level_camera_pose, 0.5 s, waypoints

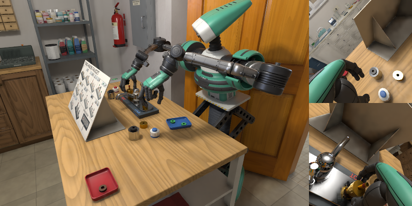R -170 449 1146, 0 100 -1, -89 0 -46, 41, tips 15 18 125, 24 75 126, 7 73 125, -10 40 66, -21 39 59. L -20 347 740, 0 100 0, 97 0 26, 40, tips 15 -19 124, 24 -74 125, 7 -74 125, -10 -40 66, -21 -39 59. Base. Camera 519, -1 43 90, 100 3 0
R458612537500600499411500454041t500500500i500500500m500500500r500500500l500500500 L495587435500600500597500526040t500500500i500500500m500500500r500500500l500500500 B500500500

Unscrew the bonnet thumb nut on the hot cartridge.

R457613536500600499411500455015t503535489i498479495m499480493r500500498l501501497 Li500499500l500501500
